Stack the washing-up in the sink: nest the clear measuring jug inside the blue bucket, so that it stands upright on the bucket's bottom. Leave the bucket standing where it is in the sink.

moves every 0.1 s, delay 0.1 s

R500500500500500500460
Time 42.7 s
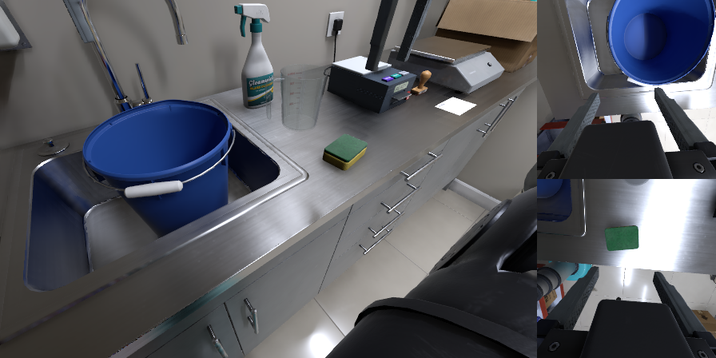C544 R551532355500600499581501558080e578484295 L436516319500600500582500558080e443481257

R498501500502499504500
R495502499505498511500
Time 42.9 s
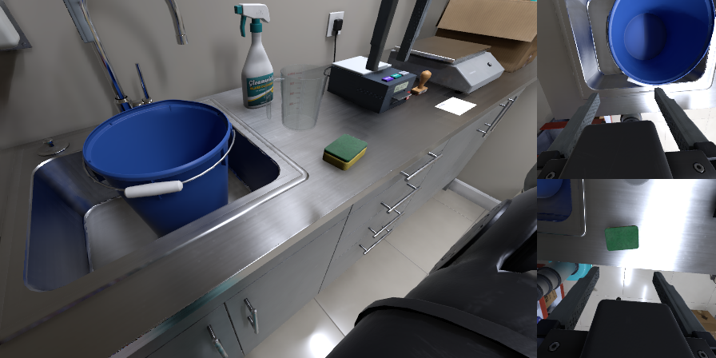C544 R550532355498600500581502559070e579485294 L436516319500600500582500558080e443481257

R493503498507498516500
R491504499508498518500
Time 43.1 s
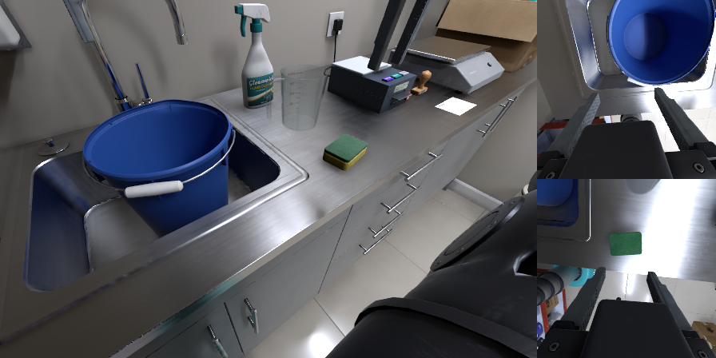C544 R549533355486599505579508560052e585490292 L436516319500600500582500558080e443481257

R489503501508497517500
R488503503509497517500
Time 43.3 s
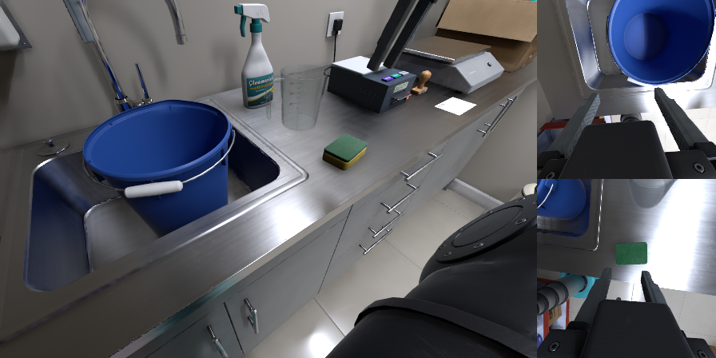C544 R546534355473596511577514562040e591497290 L436516319500600500582500558080e443481257

R486503504509497517500e518528492
R484503506509497517500e514522491
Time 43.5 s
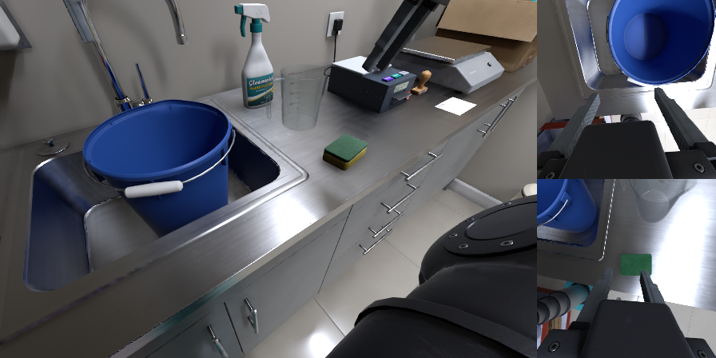C544 R543534356461590517573520565040e595503289 L436516319500600500582500558080e443481257

R478503512509497515500
R472505519510496514500
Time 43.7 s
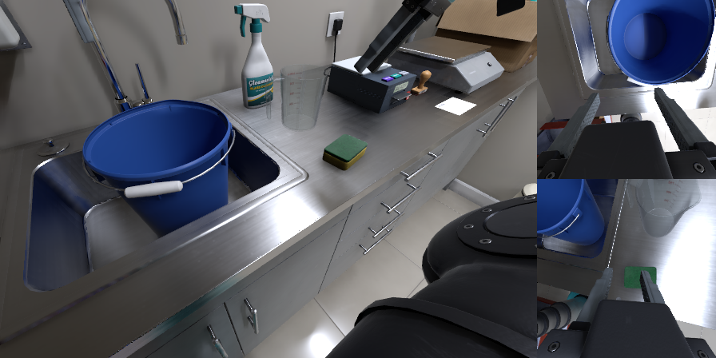C544 R539535358450584522569523568040e597507288 L436516319500600500582500558080e443481257

R472506521508497509500
R478504518504498503500
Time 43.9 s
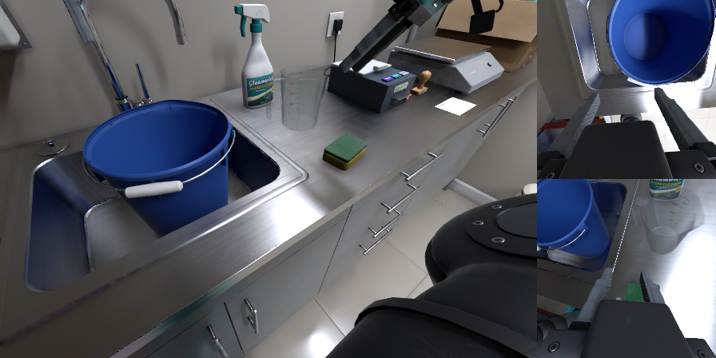C544 R533536363443578526565524572040e597511290 L436516319500600500582500558080e443481257

R483504515502498498500e488525529
R485504515501498497500e482541536
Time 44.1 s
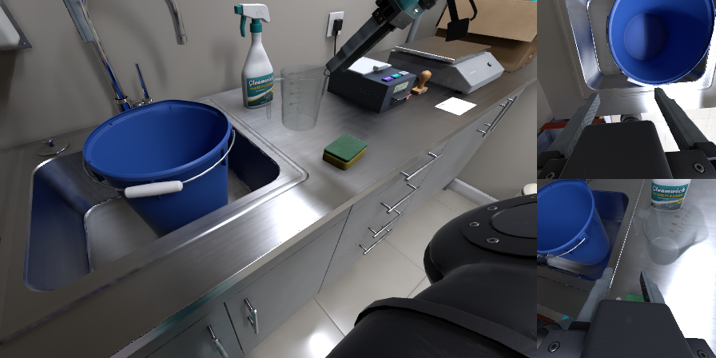C544 R529537366444578526565522573040e594516297 L436516319500600500582500558080e443481257

R486504516501499498500e470553543
R487505516500500497500e462548542
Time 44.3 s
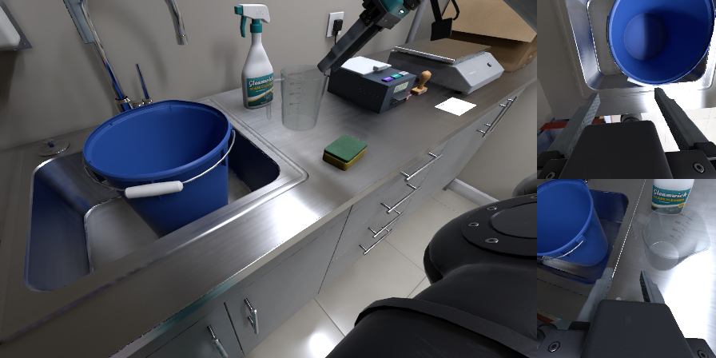C544 R526538369444579526564521574040e588527305 L436516319500600500582500558080e443481257

R486504516499500494500
R485503515499499491500
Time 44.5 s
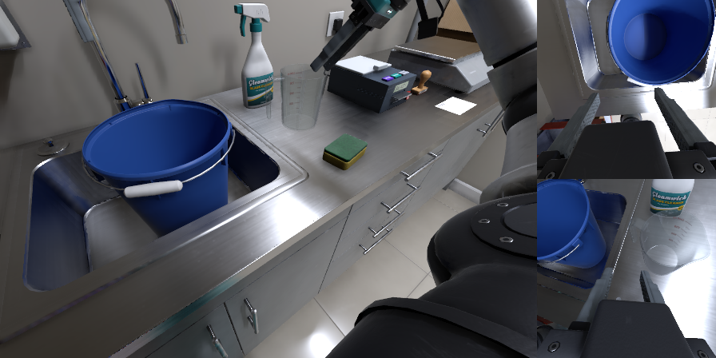C544 R523539373447581525565519574040e580534313 L436516319500600500582500558080e443481257

R485503515498499490500
R485504517497499489500
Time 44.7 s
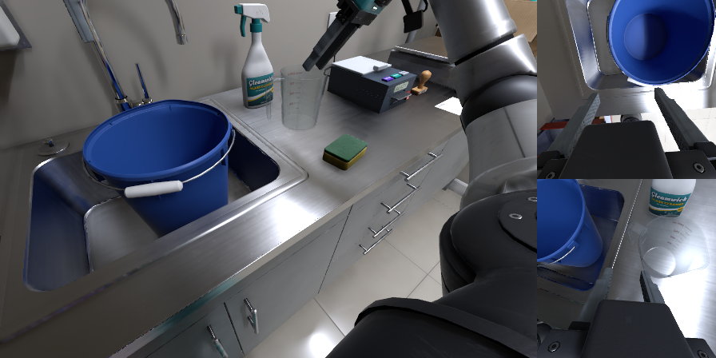C544 R520539376453585523565516574040e572534319 L436516319500600500582500558080e443481257

R484505520496498486500e462483520
R484505520496498483500e460473517 Le500500500
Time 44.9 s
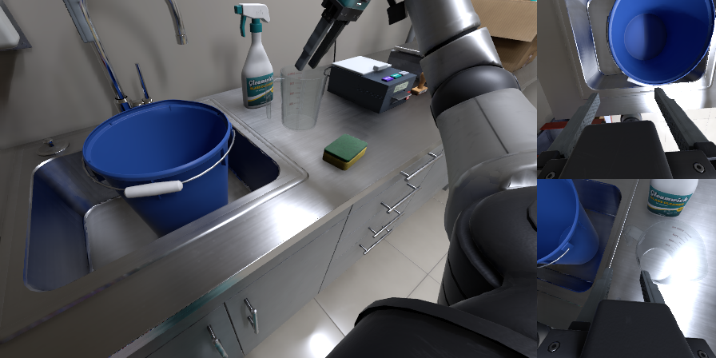C544 R516541380461590520565512575040e563531323 L436516319500600500582500558080e443481257

R487503518495498481500e459469512
R490503515495498481500e458468509
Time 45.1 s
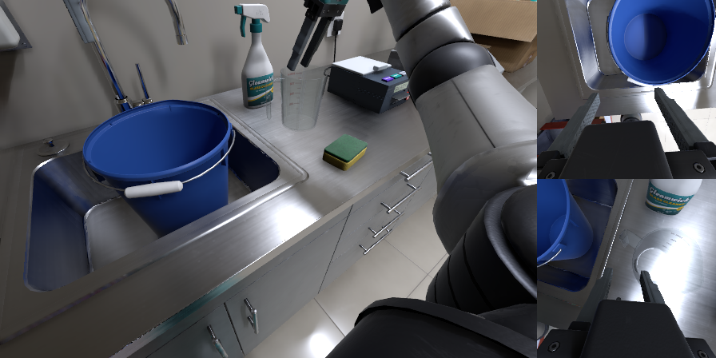C544 R513541384474595515565506576040e554524327 L436516319500600500582500558080e443481257

R494502512495498482500e459468505
R497501508495498482500e457470501
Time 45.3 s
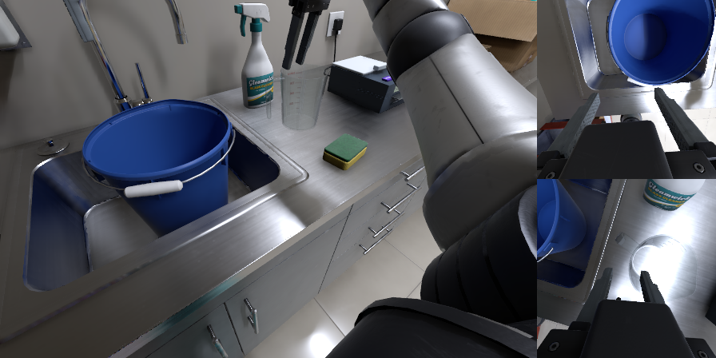C544 R512542387487599511564500577040e545517328 L436516319500600500582500558080e443481257

R501500504494498482500e453472496
R503500500495499485500e459478496
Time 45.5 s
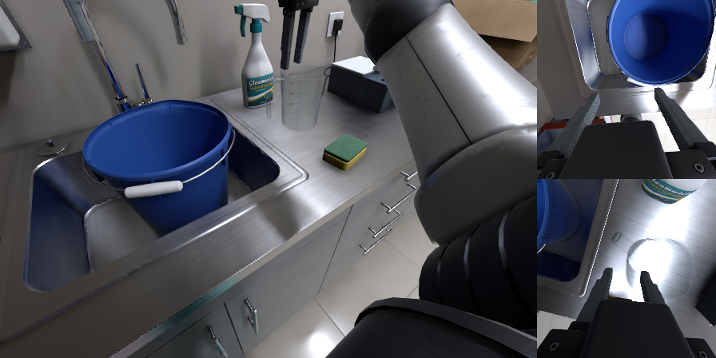C544 R512542388500600506562495578040e534511327 L436516319500600500582500558080e443481257

R502499500498500491500
R502500500500500497500
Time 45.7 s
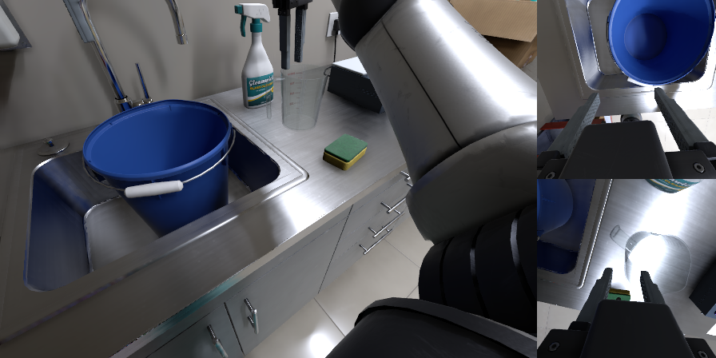C544 R512542388507600504562492578040e529508326 L436516319500600500582500558080e443481257

hold
R500501501
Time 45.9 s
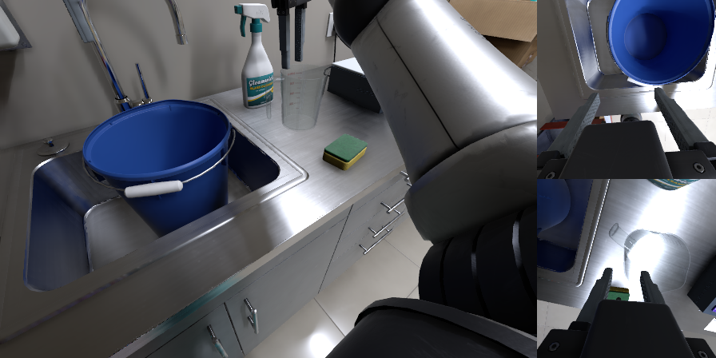C544 R512542387508600504562492578040e529508326 L436516319500600500582500558080e443481257

hold
hold
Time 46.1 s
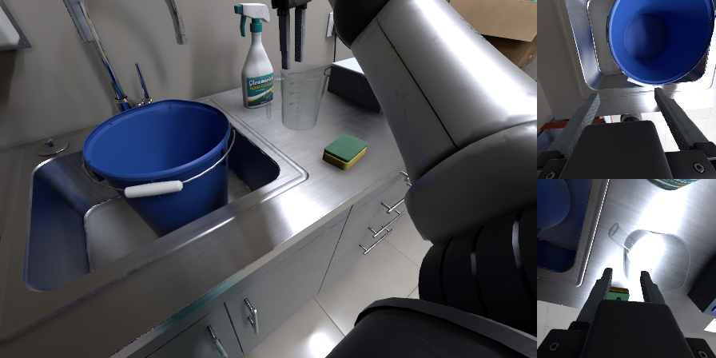C544 R512542388508600504562492578040e528508326 L436516319500600500582500558080e443481257

R499513500499500500500
R497526500
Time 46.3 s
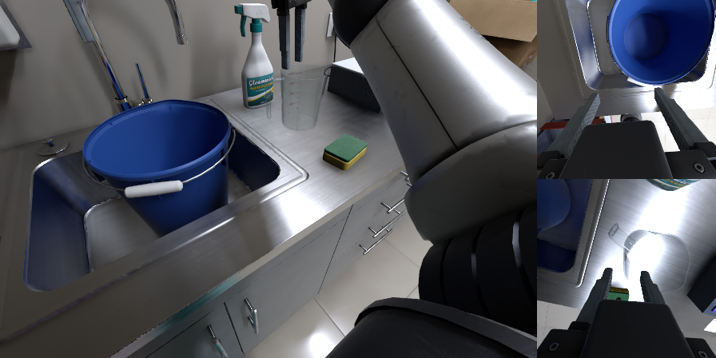C544 R512544388508600504562492578040e529509327 L436516319500600500582500558080e443481257

R498531501498499500500
R499529500498499500480
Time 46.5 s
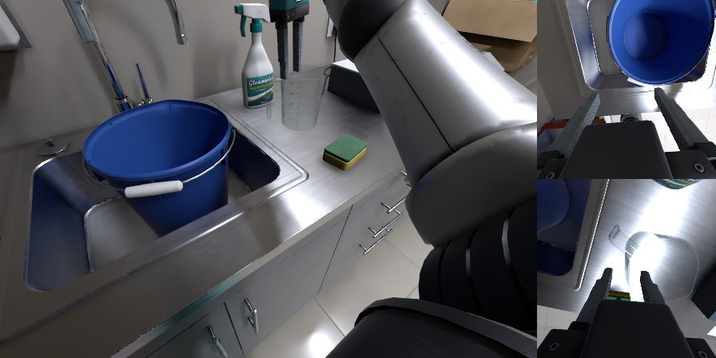C544 R512550388508600503561493579040e532514328 L436516319500600500582500558080e443481257

R500524500499499500500
R501518500
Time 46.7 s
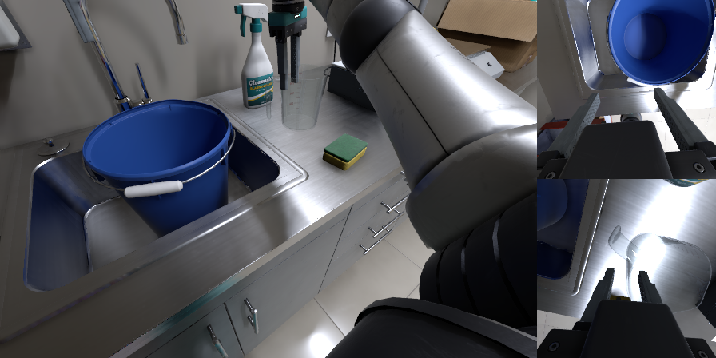C544 R512556388508600502561493579026e534518329 L436516319500600500582500558080e443481257

R500509500
hold
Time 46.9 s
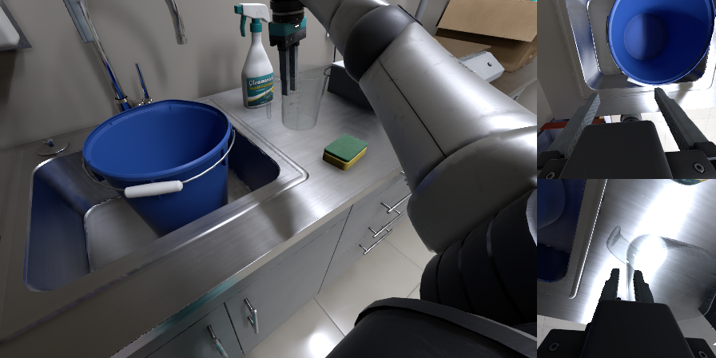C544 R512558388508600502561494579020e535520329 L436516319500600500582500558080e443481257

hold
R500500500500500500480
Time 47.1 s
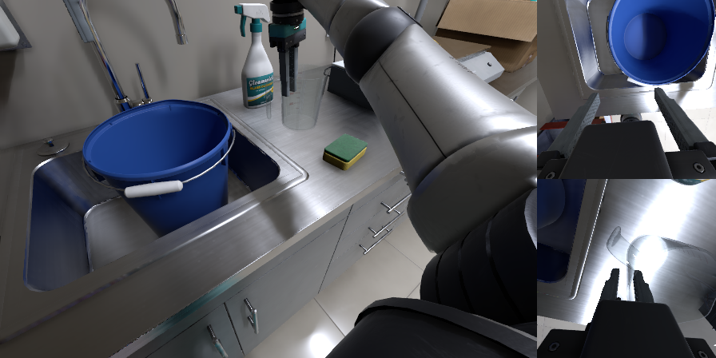C544 R512558388508600502561494579020e535520329 L436516319500600500582500558080e443481257

hold
hold
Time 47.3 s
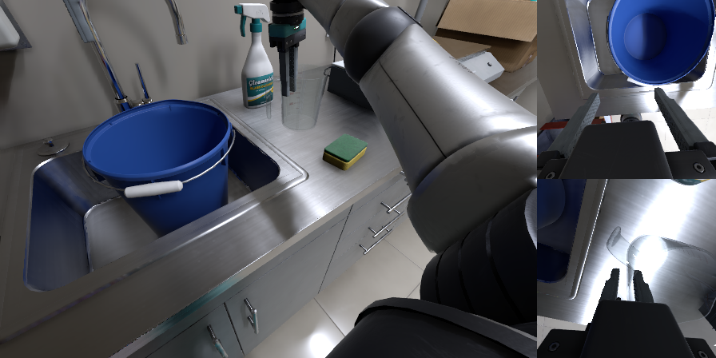C544 R512558388508600502561494579011e535520329 L436516319500600500582500558080e443481257

hold
hold
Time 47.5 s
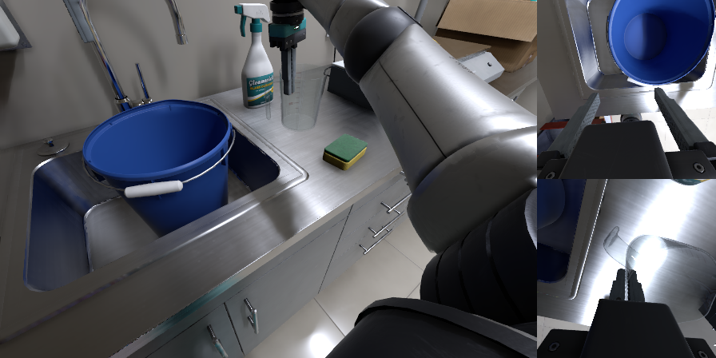C544 R512558388508600502561493579003e535520329 L436516319500600500582500558080e443481257

hold
hold
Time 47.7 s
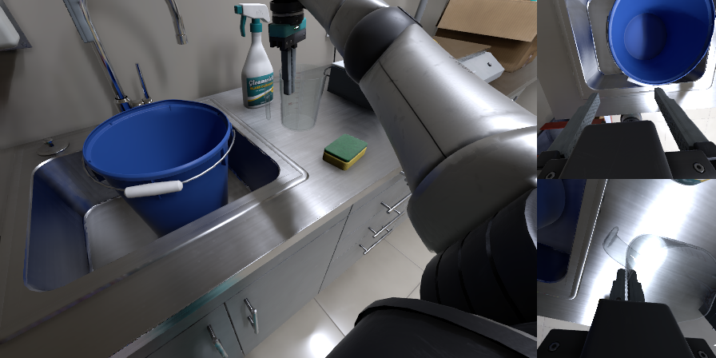C544 R512558388508600502561494579003e535520329 L436516319500600500582500558080e443481257

hold
R500488500 L490500487
R500473499 L480500473e467481466
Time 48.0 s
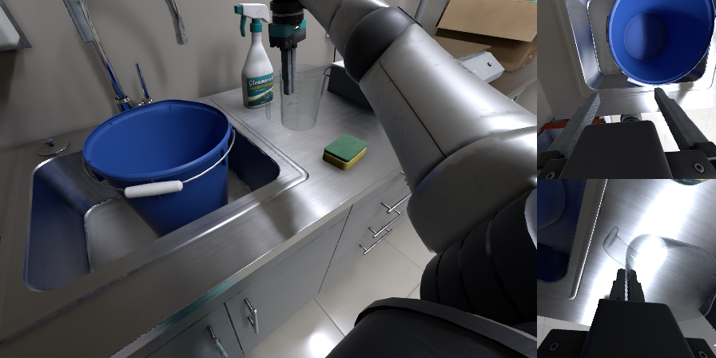C544 R512558388508600502561494579003e534519329 L436516319500600500582500558080e441479254

R499458494501498500500 L472499462e459483457
R498451491501496500500 L472499460
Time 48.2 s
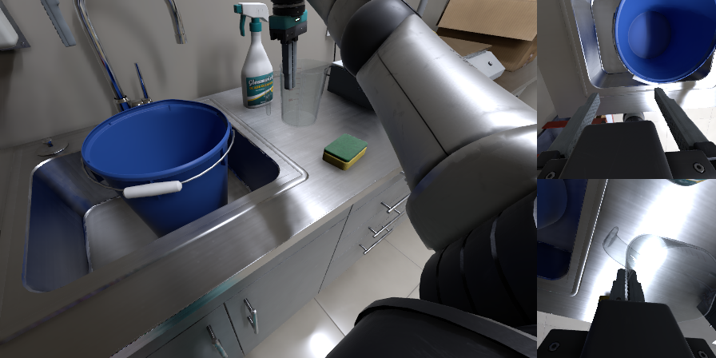C544 R512551387508600502560494580003e531513328 L430516312500600500582500558080e432475245

R494452487500494500500 L477499466
R489455482501493500500 L482499473
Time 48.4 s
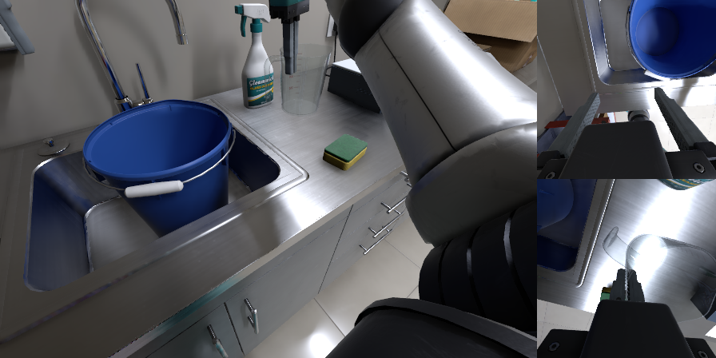C544 R511540385507600502557494582003e529505325 L425516303500600501582500558080e426473236

R479462480501491499500 L488500485
R469470479500488500500 L496500495
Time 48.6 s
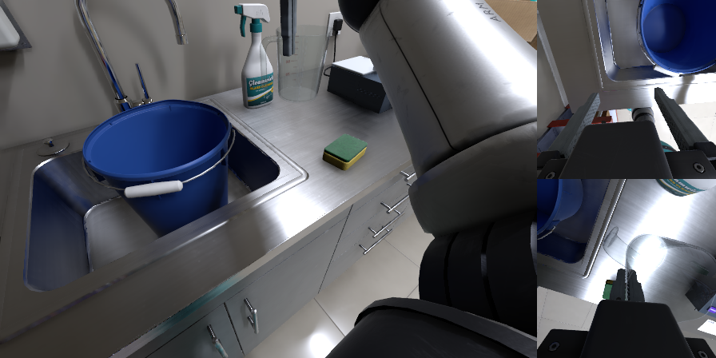C544 R508531381508600503553493585003e528498323 L421516299500600501582500558080e423473233

R459479478500486500500
R455489477500485500500
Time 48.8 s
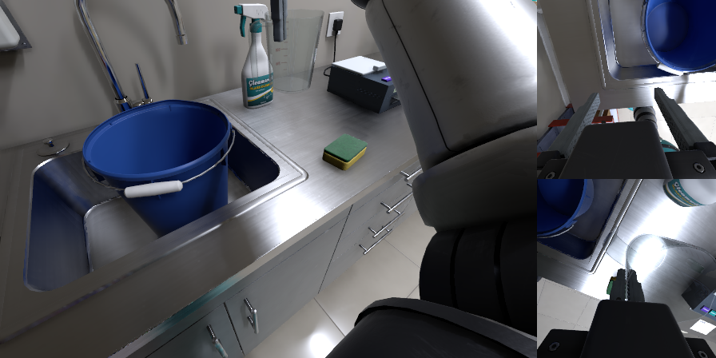C544 R500525376507600504544494590003e524495320 L420516298500600500582500558080e423473233

R454496474500485500500e491493494
R455498471500485500500e494494495
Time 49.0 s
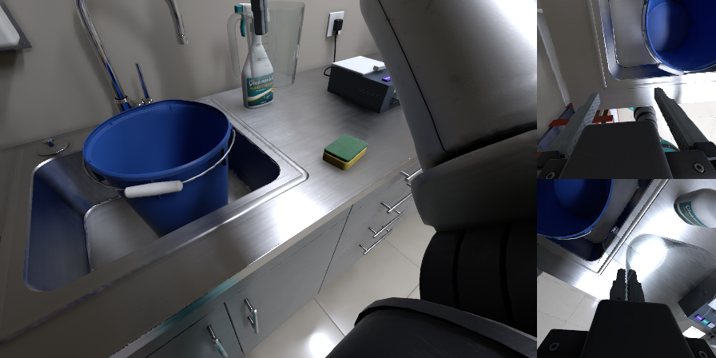C544 R490524371507600504534494594003e522493319 L420516298500600500582500558080e423473233

R456500470500486500500e491496495
R456502470500486501500
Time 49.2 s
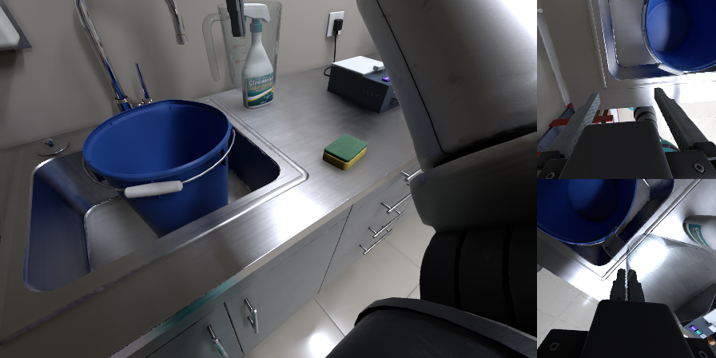C544 R481524364507600505523493597003e520492318 L421516298500600500582500558080e423473233

R456505471500486501500
R456507472500487500500
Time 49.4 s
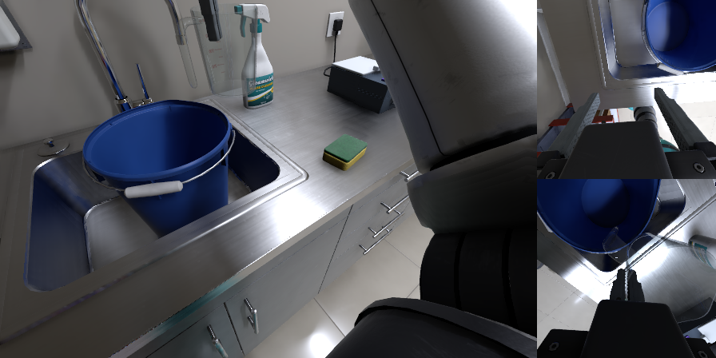C544 R471524358505600506513494599003e517492317 L421516298500600500582500558080e423473233

R456510472500489500500
R457511473500491500500
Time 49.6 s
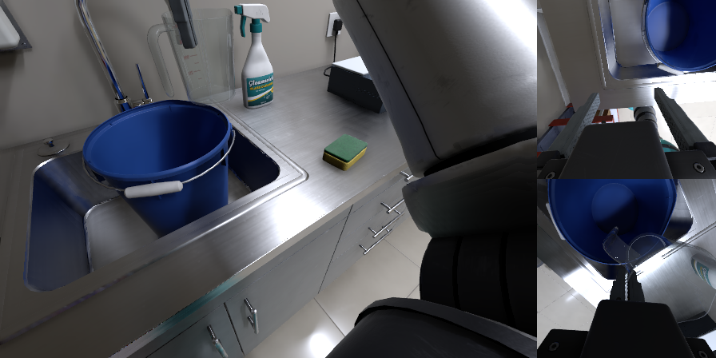C544 R462526352505600506503494600003e511493316 L421516298500600500582500558080e423473233

R462512477500494500500e476503489
R468510482
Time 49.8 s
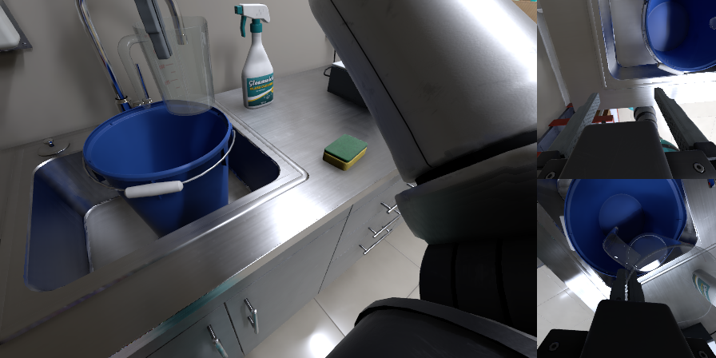C544 R453529346505600506497494600003e505494314 L421516298500600500582500558080e423473233

R481506490501499501500 L500500499
R493502496
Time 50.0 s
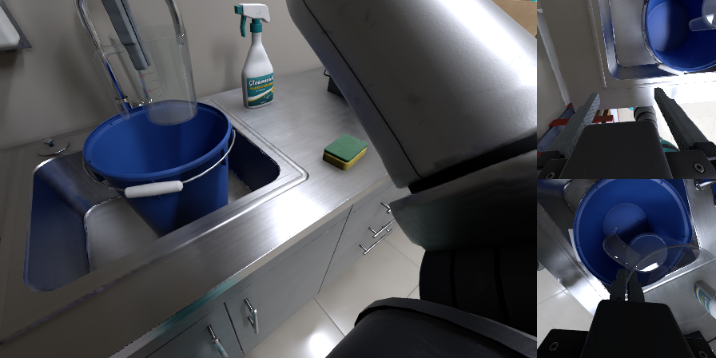C544 R447531342505600506496494600003e502494312 L421516298500600500582500558080e423473233

R501499500500500500500
R501499500
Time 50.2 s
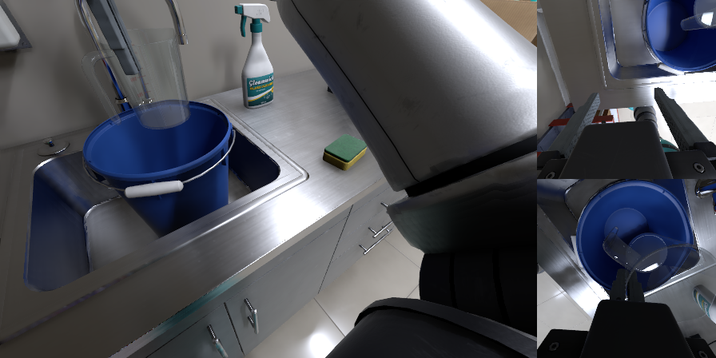C544 R446531342504600507495494600003e502494312 L420516298500600500582500558080e423473233

hold
R500501500
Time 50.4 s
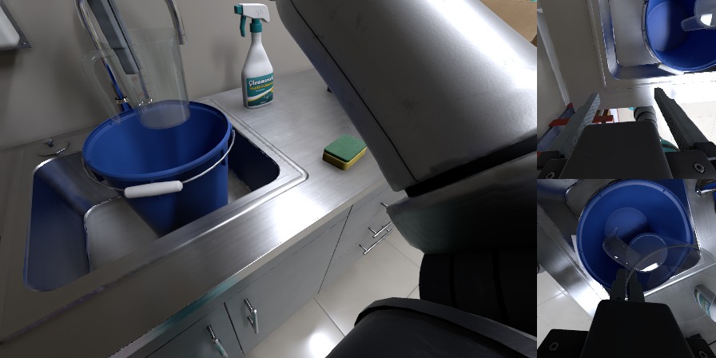C544 R446531342504600506495494600003e502494312 L421516298500600500582500558080e423473233

R500513499
R498529497
